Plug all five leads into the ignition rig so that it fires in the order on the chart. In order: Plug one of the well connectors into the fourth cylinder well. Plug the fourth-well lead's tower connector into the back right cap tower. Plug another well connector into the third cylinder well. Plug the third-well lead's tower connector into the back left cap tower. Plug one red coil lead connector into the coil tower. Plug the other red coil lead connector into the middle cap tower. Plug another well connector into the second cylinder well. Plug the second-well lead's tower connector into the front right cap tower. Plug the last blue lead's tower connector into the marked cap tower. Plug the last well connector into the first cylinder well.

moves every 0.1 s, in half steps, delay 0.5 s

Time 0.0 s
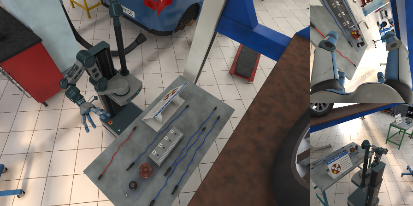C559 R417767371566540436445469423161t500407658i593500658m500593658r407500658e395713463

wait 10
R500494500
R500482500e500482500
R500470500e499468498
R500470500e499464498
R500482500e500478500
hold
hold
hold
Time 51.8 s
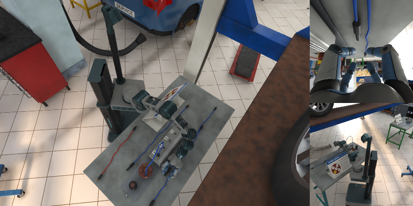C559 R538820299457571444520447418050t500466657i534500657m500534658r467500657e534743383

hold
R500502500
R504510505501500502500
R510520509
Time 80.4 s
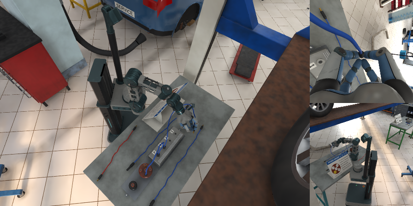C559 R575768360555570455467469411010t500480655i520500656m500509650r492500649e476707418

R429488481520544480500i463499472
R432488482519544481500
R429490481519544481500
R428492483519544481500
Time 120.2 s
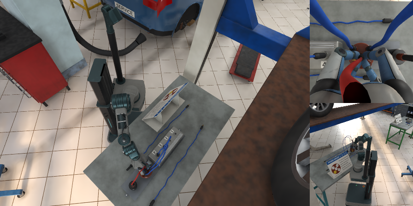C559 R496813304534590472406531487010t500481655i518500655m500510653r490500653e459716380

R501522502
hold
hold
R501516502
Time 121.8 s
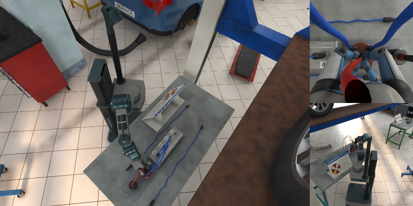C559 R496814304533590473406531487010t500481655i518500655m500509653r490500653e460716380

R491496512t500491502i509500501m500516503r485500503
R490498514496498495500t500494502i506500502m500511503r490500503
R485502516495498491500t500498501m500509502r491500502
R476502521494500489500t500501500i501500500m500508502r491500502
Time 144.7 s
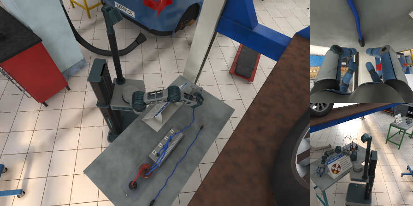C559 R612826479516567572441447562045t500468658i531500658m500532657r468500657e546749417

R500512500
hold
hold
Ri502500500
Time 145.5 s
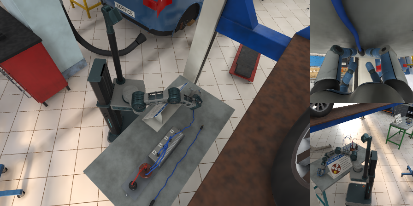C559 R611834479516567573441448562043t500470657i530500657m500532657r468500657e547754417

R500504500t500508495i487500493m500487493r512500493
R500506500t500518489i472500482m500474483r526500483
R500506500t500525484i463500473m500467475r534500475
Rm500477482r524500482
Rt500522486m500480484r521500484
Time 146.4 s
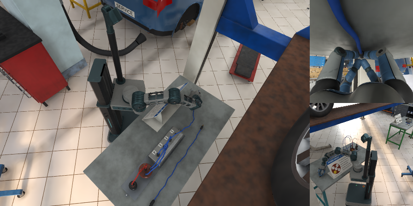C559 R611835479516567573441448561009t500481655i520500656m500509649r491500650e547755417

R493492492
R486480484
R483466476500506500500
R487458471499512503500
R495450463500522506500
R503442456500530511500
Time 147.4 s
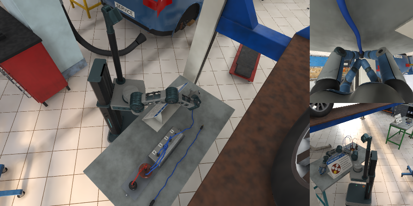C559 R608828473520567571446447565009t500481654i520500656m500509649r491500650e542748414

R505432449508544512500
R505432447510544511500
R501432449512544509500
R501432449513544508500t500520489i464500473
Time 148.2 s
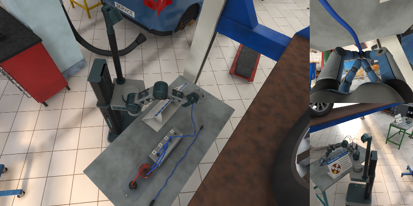C559 R611800451547568556500436577009t500481654i520500656m500509649r491500650e521726409

R478450444524542506500
R475456443525542506500
R471462442527540505500
R465468443529540504500
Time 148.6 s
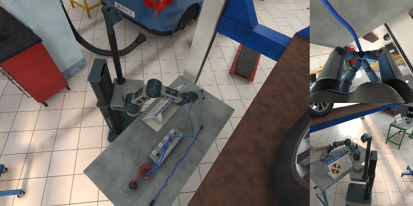C559 R611786440560564548527427563009t500481654i520500656m500509649r491500650e509719408

R462472441532540506500
R460474442532538506500
R458478441534536505500
R456482442534536505500
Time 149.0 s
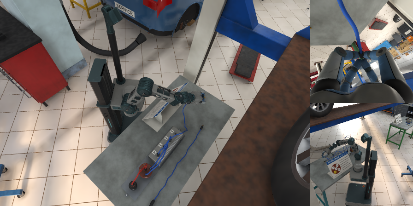C559 R606776428571559539546420537009t500481654i520500656m500509649r491500650e496714406

R452484443534536505500
R449488446534536505500
R447492447536534504500
R446492445536534504500
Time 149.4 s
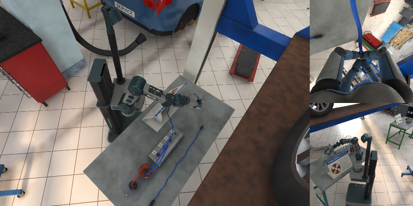C559 R598770415579553530555417503009t500481654i520500656m500509649r491500650e483710406

R444494446536534504500
R443496448536534504500
R441500449536532504500i464500472
R439502449536532504500
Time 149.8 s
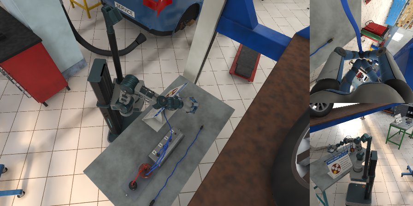C559 R588767403584550521554422467009t500481654i520500656m500509649r491500650e472708407

R438504452537532504500
R438504452537532504500
R438506452536532504500
R436506453536532504500
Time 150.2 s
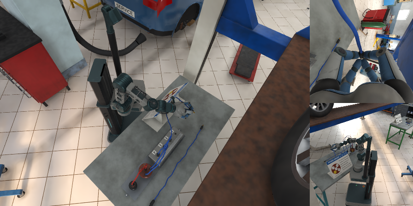C559 R576766391587548512543437436009t500481654i520500656m500509649r491500650e462707409

R437508455536532504500
R434510453536534504500e467500510
R434512453535534502500
R433510456535532502500
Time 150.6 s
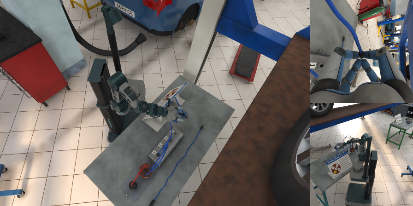C559 R562767381588548504526459413009t500481654i520500656m500509649r491500650e453707411

R434512458536532504500
R434512458534534505500
R431512457533536503500t500519490i463501471
R434512458533534503500
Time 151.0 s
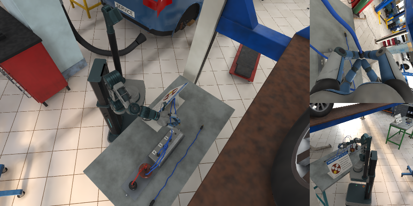C559 R549768370586550495504484401009t500481654i520500656m500509649r491500650e446706414

R434514458533534503500
R437512461530532502500
R460506476520522501500
R486502490
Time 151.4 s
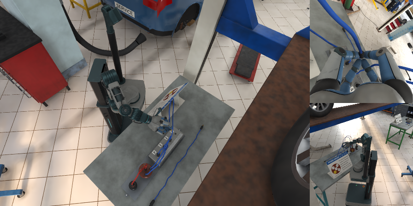C559 R532771360583555486476512404009t500481655i520500656m500509649r491500650e441706417

hold
hold
hold
hold
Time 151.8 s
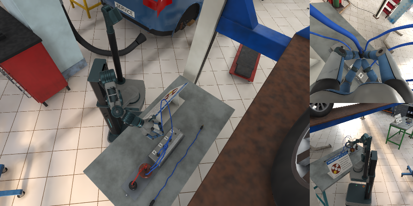C559 R520774352579559481457530415009t500481655i520500655m500509649r491500650e439706418

R503500501
hold
hold
hold
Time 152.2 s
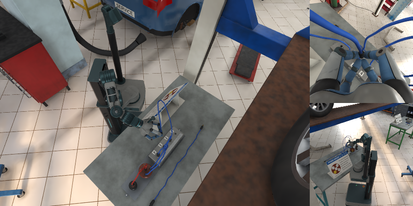C559 R520774352578560481455531416009t500481655i520500655m500509649r491500650e439706418

R472506482513516502500
R444512463526530501500
R428516454530536502500
R430518453529536503500
R432520452526536501500
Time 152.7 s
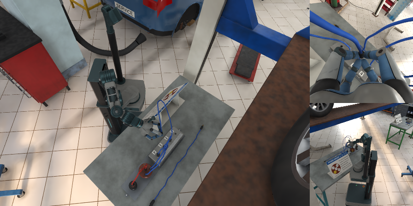C559 R520774352578560481456531416009t500481655i520500655m500509649r491500650e439706418

R432522448526536501500
R432528440524534502500
R435534432520530503500
R443544418513520502500
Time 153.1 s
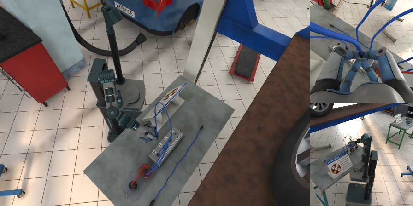C559 R510776346574563476442542430009t500481655i519500655m500509649r491500650e438706417

R454554408506512500500
R466564404e488540400
R475566411e490546406
R489562434e496542425
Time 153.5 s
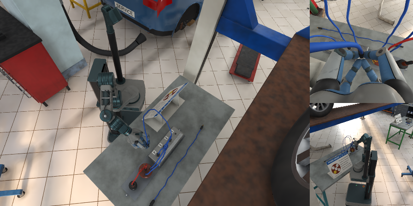C559 R496781334566569471427552457009t500481655i519500655m500509649r491500650e436707412

R503556456498500501500
R510544475
R510534486
R508518493
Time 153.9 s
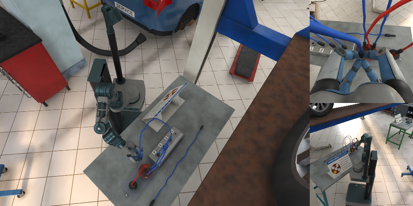C559 R485792315563572470423555468009t500480655i519500655m500509649r491500650e435713394

R504506499
hold
hold
hold
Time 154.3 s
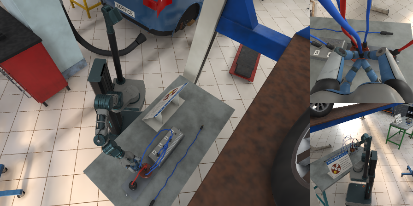C559 R484804305563572470422554468009t500480655i519500655m500509649r491500650e435720381

hold
hold
hold
hold
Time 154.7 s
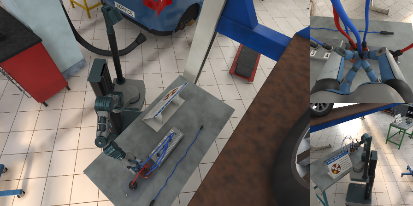C559 R485807304563572469422554468009t500480655i519500655m500509649r491500650e435721379

hold
hold
hold
hold
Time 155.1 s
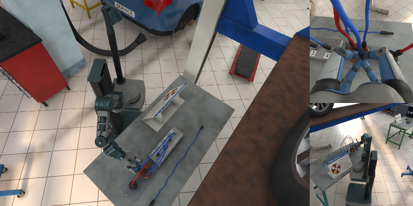C559 R485807304563572469422554468009t500480655i519500655m500509649r491500650e435721379

hold
hold
Rt500519490i463500470
R500504500
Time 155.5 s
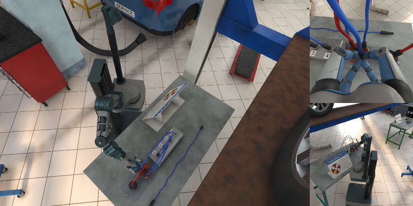C559 R485807304563572469422554468009t500480655i519500655m500509649r491500650e435721379

R501514502496500501500
R499520503495500504500
R499516503t500524485i470500478
R500510500498500501500
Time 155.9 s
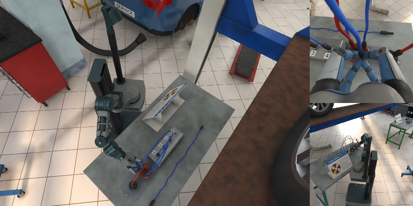C559 R485807304563572469422554468009t500480655i519500655m500509649r491500650e435721379

R500508500
R500508500
R500508500
R500510500
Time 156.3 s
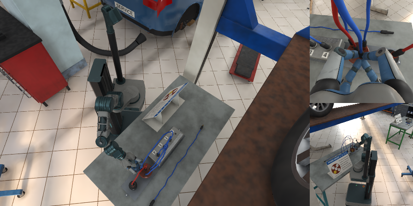C559 R485809304562572468422553467011t500479656i516500653m500509649r491500650e436722379

hold
hold
hold
R500504500
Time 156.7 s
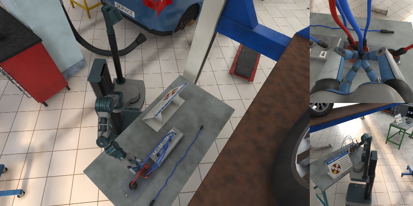C559 R485811304562571467422552466011t500479655i516500653m500509649r491500650e436722379

R500498500
R500492500
R500488500
R500490500
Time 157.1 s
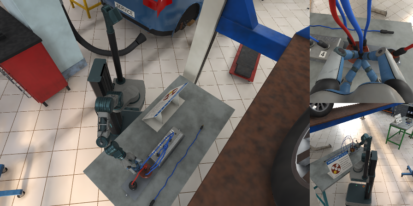C559 R485811304562571467422552466011t500479655i516500653m500509649r491500650e436722378

hold
R500498500
hold
hold
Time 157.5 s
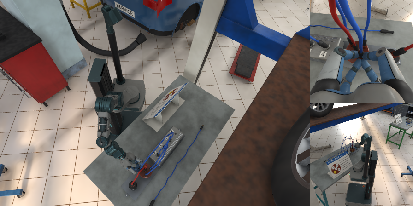C559 R485811304562572467422552466011t500479655i516500653m500509649r491500650e436722379

hold
R500502500495500504500
R500502500491500505500
R500504500492500503500
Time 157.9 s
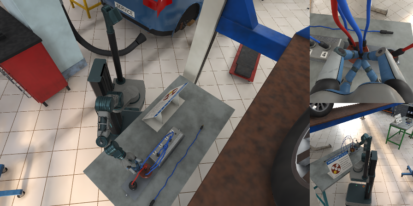C559 R485809304562572467422552466011t500479655i516500653m500509649r491500650e436721379

R498506501
R498508501
R501510502
R500510500
R500508500
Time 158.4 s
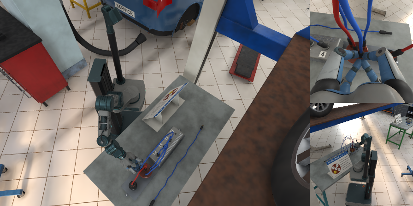C559 R485810304560572465421549465011t500479655i516500653m500509649r491500650e436721380

hold
hold
R500508500
R502512499
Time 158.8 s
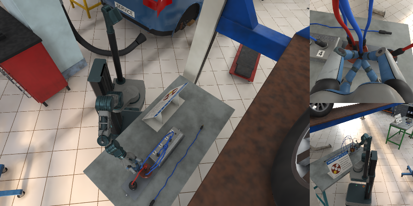C559 R485811304560571464420549464011t500479655i516500653m500509649r491500650e436721380

R501516502
R500516500501500502500
R501516502
R502520499
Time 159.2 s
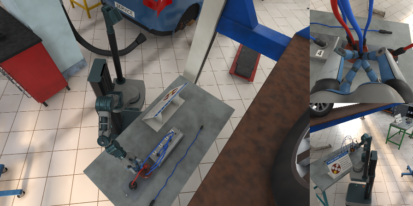C559 R485812304560571464420549464011t500479655i516500653m500509649r491500650e436721379

R502522499
R500522500
R501518502
R501522502
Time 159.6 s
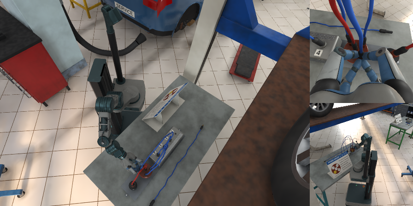C559 R485814304560571464421549464011t500479655i516500653m500509649r491500650e436722379

hold
hold
hold
hold
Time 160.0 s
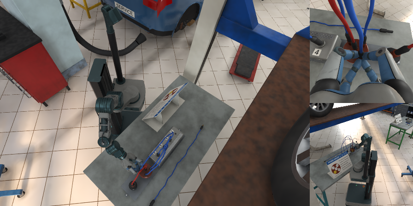C559 R485815304560571463421549463011t500479655i516500653m500509649r491500650e436723378

hold
R501514502
R501508502
R501502502
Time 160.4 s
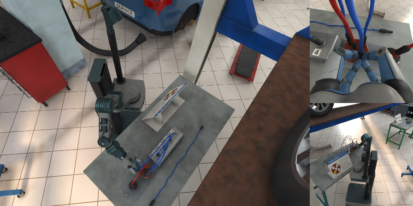C559 R485815304561570463421549463011t500479655i516500653m500509649r491500650e436723377

R501496502
R500496500
hold
hold
R500500500t500512494i484500491m500489493r511500493
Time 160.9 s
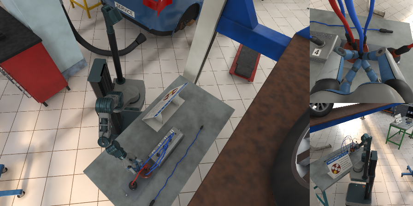C559 R485815304560571463421549463011t500479655i516500653m500509649r491500650e436723378

Rt500501500i501500500m500500501r501500500
Rt500498500i502500500m500502500r498500500
Rt500497500i504500500m500503500r497500500
R501500502t500494500i507500501m500509502r491500502
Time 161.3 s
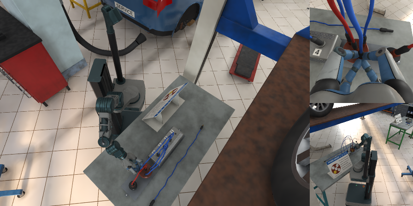C559 R485815304559572464420548464011t500479655i516500653m500509649r491500650e437722378

R495498504t500492501i511500503m500513504r487500504
R484498510t500492501i513500504m500514505r486500505
R472498516t500497501i509500503m500511504r489500504e478498516
R459486523t500500501i504500502m500508503r492500503e472492527
R457466528i500500501e472482540
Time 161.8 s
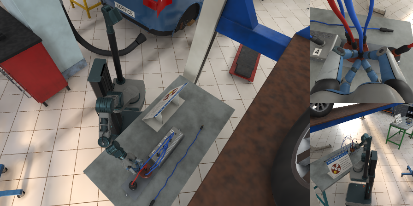C559 R485815304560572464420548464019t500475656i519500653m500513651r487500651e436722378

R468430529i499500500m500503501r497500501
R484396527502500499500
R494374525
R500364523
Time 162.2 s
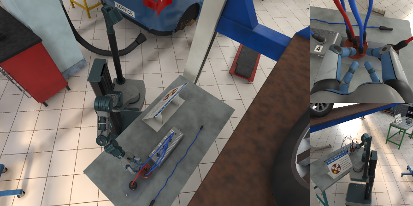C559 R481814306560572464420548464041t500467657i532500657m500527656r473500656e434722380

R504362528501498502500
R509372531e503482556
R509420520498498501500
R503470508500498500500
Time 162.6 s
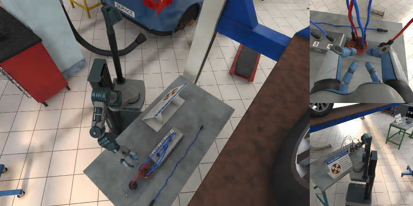C559 R475794313560572464420548465044t500468657i531500657m500531657r469500657e431713395

hold
hold
R523460530495492504500
R547424560493486509500
